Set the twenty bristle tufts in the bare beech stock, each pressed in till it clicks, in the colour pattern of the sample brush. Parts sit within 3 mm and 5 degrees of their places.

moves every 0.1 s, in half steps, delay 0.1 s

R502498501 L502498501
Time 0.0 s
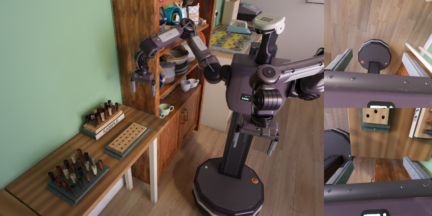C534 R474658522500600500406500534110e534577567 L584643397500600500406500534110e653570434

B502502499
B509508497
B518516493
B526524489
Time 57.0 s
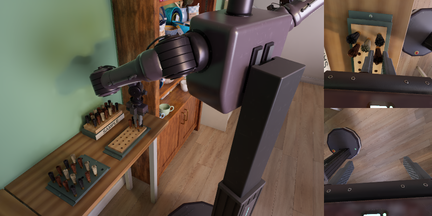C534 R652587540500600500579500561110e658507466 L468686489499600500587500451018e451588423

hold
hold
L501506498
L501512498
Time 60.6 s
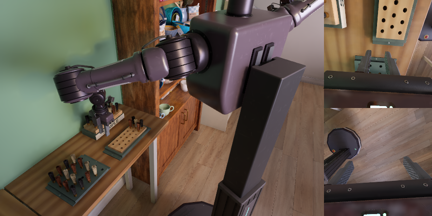C534 R652587540500600500579500561110e658507466 L426677452500600500587500451029e437573387

L418512427
L418514427
L421514428
L423514430
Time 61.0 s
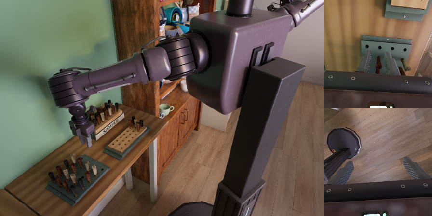C534 R652587540500600500579500561110e658507466 L408680436500600500587500451029e438572380

L429514434
L439514444
L453514457
L469514471
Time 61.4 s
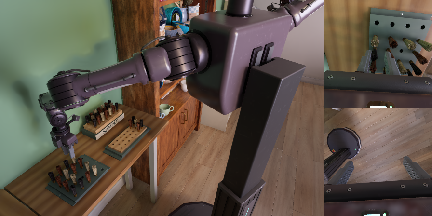C534 R652587540500600500579500561110e658507466 L394684424500600500587500451029e438573380

L483514484
L494508493
hold
hold
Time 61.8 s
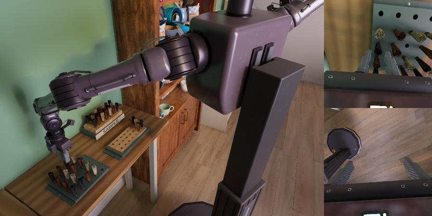C534 R652587540500600500579500561110e658507466 L391686422500600500587500451029e438574381

L502514499
L502526499
L502526499
L499518498
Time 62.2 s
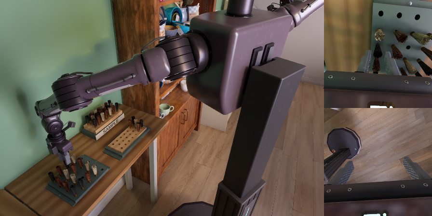C534 R652587540500600500579500561110e658507466 L391690422500600500587500451029e439577384

L501510498
L504504499
hold
hold
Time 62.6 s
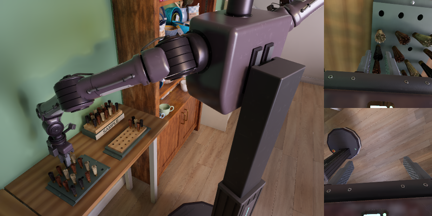C534 R652587540500600500579500561110e658507466 L391692422500600500587500451029e439578385

L501498498500500500471
hold
hold
hold
hold
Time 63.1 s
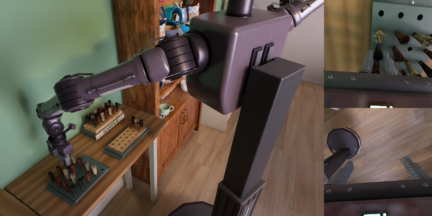C534 R652587540500600500579500561110e658507466 L391692422500600500587500451018e439578385

hold
L501496498
L501480498
L502460499
L502438499
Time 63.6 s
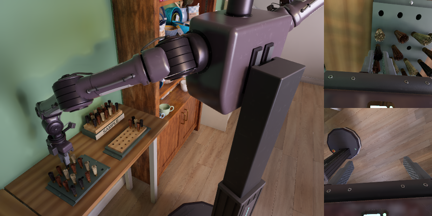C534 R652587540500600500579500561110e658507466 L391688422500600500587500451018e438575382

L504420501
L515412510e496454470
L530418527
L552454548
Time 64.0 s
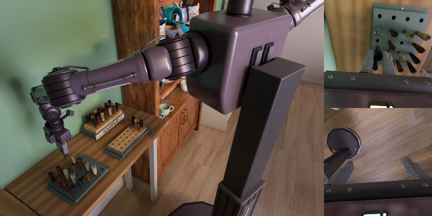C534 R652587540500600500579500561110e658507466 L394670425499600500587501451018e438566375

L571494566
L578514574
L578516576
L576516575
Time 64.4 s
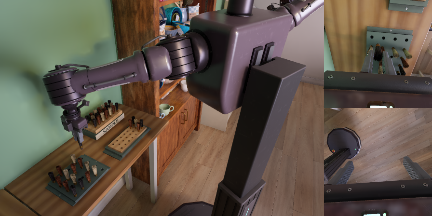C534 R652587540500600500579500561110e658507466 L411671440500600500587500451018e437568380

L577514572
L577514570e499516556
L577514570
L576514573
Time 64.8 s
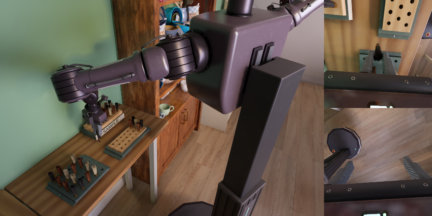C534 R652587540500600500579500561110e658507466 L428674457499600500587500451018e437573391

L577514572
L576514573
L575516571
L574516569
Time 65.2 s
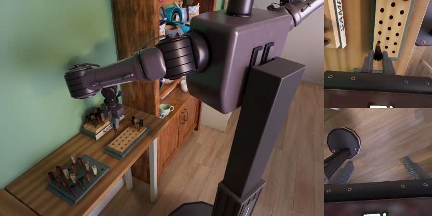C534 R652587541500600500579500561110e658507466 L445678474500600500587500451018e441579406

L569516564
L558516553
L544516542e524510551
L530516527
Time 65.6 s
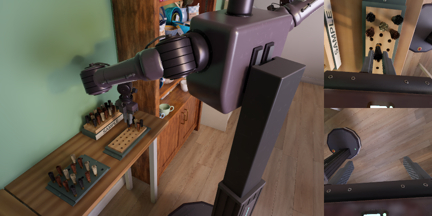C534 R652587541500600500579500561110e658507466 L459682487500600500587500451018e446583419

L516512512
L507508502
hold
hold
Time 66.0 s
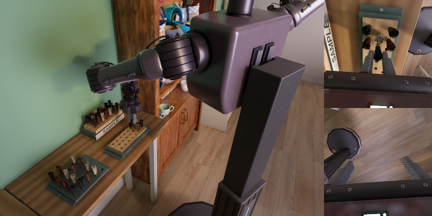C534 R652587540500600500579500561110e658507466 L460684488500600500587500451018e448584422

hold
L499504498
L499510498
L501514496
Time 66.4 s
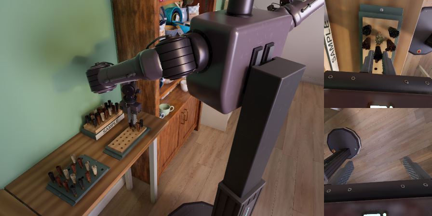C534 R652587540500600500579500561110e658507466 L460685489500600500587500451018e449585422

L501514496
L499516496
L499518498
L499520498
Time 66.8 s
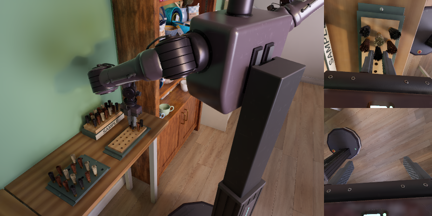C534 R652587540500600500579500561110e658507466 L460688489500600500587500451018e450586423

L499524496
hold
L498520494
hold
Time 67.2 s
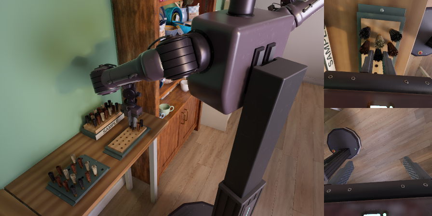C534 R652587540500600500579500561110e658507466 L460689489500600501587501451018e450587423

hold
L498508494
L498500494500500500510
L498500494500500500505
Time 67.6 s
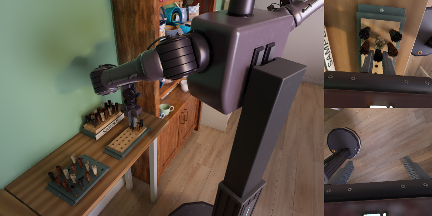C534 R652587541500600500579500561110e658507466 L460690489500600500587500451018e450587423

hold
hold
hold
L501498498
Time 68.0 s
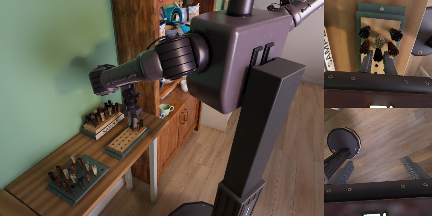C534 R652587540500600500579500561110e658507466 L460690488500600500587500451023e450587423

L501494498
L499478496
L499460496
L495438489
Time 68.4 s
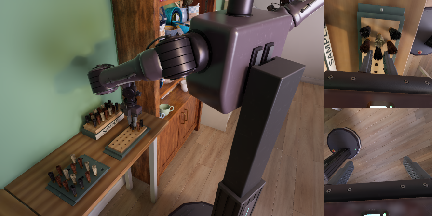C534 R652587541500600500579500561110e658507466 L460685488500600500587501451023e448585421

L490428478500500500506
L470448450
L452482422
L442502408e472482420
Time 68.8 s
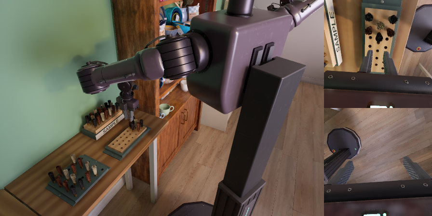C534 R652587541500600500579500561110e658507466 L454675479499600500587501451023e442580410

L441510404e479482421
L441512404e485484421
L444514405e490484424
L444514407
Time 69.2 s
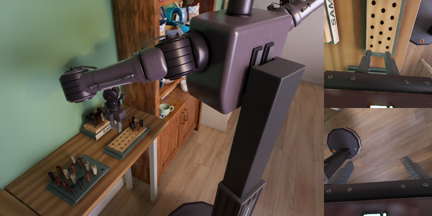C534 R652587540500600500579500561110e658507466 L441678458500600500587500451029e438576391

L444512407
L442512406
L442514406
L445514409
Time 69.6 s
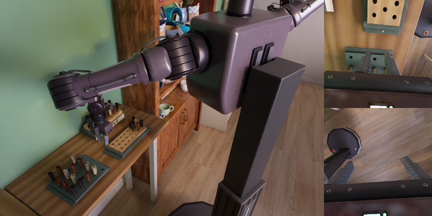C534 R652587540500600500579500561110e658507466 L428680438500600500587501451029e438571375

L448514415
L456514429
L466516443
L478516463
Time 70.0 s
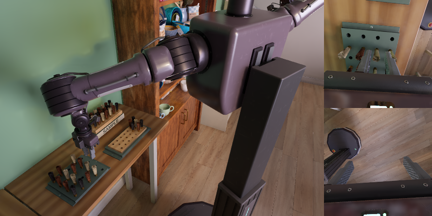C534 R652587540500600500579500561110e658507466 L418684422500600500587500451029e440569367

L488514478
L495508491
hold
hold
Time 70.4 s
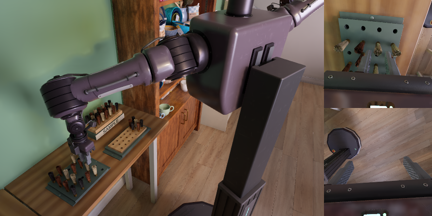C534 R652587540500600500579500561110e658507466 L416686419500600500587500451029e440569367

L502498499
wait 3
L502498501
hold
hold
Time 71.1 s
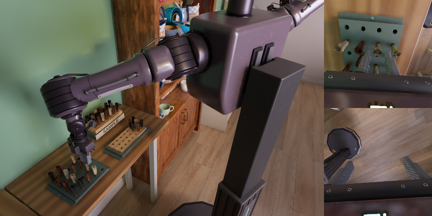C534 R652587540500600500579500561110e658507466 L416686420500600500587500451029e440569367

hold
L499514498
L499528498
L501526498
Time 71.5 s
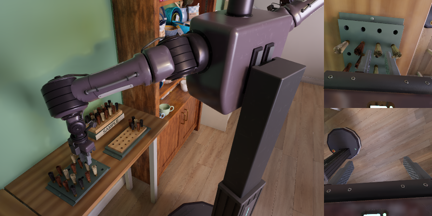C534 R652587540500600500579500561110e658507466 L416689420500600500587500451029e440571368

L499518498
L499510498
L501504498
hold
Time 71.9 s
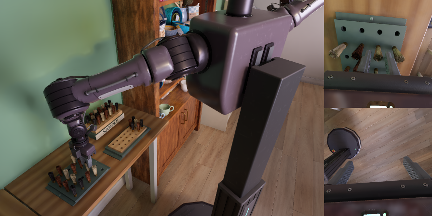C534 R652587540500600500579500561110e658507466 L416692420500600500587500451029e440572369

hold
L499500498500500500471
hold
L502498499
L502498499
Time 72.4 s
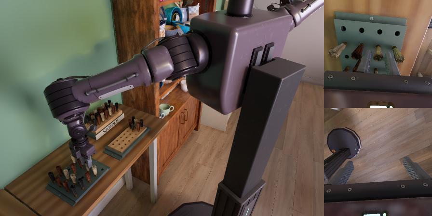C534 R652587540500600500579500561110e658507466 L416692420500600500587500451029e440572370

hold
hold
L501496498
L501482498
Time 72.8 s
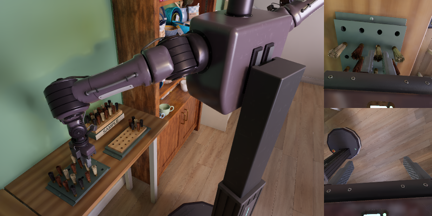C534 R652587540500600500579500561110e658507466 L416692420500600500587500451018e440572369

L502464501e498480492
L507446512e497474490
L516440527e497482497
L530458552e494498516
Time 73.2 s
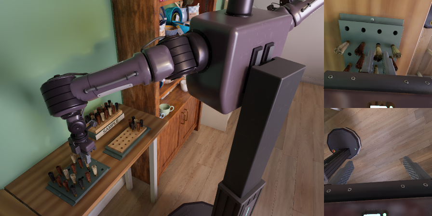C534 R652587540500600500579500561110e658507466 L417683422499600500587501451018e440568367

L541482576e489514544
L547496589e489524559
L547500589e491526567
L548502586e494526570
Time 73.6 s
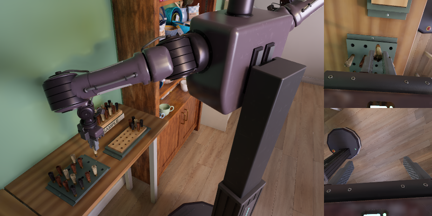C534 R652587541500600500579500561110e658507466 L427679441500600500587500451018e438572378

L546500587e497524575
L548500585
L546500585
L546502587
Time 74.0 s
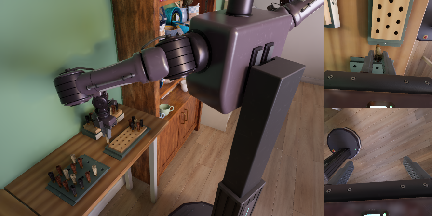C534 R652587540500600500579500561110e658507466 L436680458500600500587500451018e438577395

L546502587
L544502586
L542504580
L536506565
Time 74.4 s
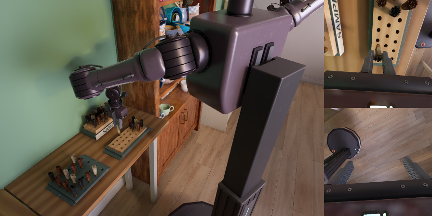C534 R652587541500600500579500561110e658507466 L446681478500600500587500451018e443581413

L528506549
L518510530
L510512516
hold
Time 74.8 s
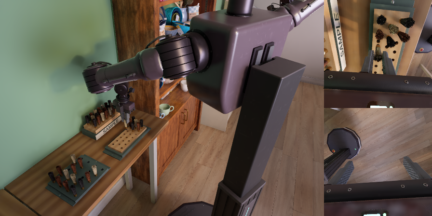C534 R652587541500600500579500561110e658507466 L452683488500600500587500451018e447584421

L500500500
hold
hold
hold
